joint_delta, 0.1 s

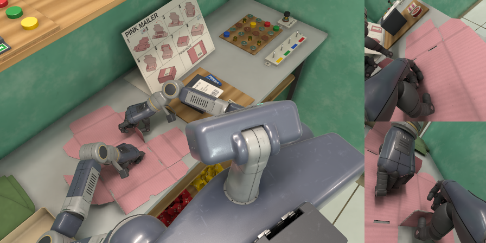R joints 28 58 -67 62 92 -58 -55, 593 -35 45, 9 25 -96, 32 91 27, 26, tips 17 18 107, 16 75 108, 6 44 74, -10 41 66, -22 39 59. L joints 35 57 -82 81 79 -62 -41, 490 38 -4, 1 0 -100, -20 98 0, 18, tips 16 -24 104, 17 -71 105, 6 -44 73, -10 -41 65, -21 -39 59. Torso joints 549. Base. Camera -184 289 1117, 52 -36 -78, -58 -81 -1

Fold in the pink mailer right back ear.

R450503494481489536525500t499500499i500500500m500500500r500500500l500500500 L502486494482503506478507t500505502i499497503m500500500l500500500 T499 B500500500
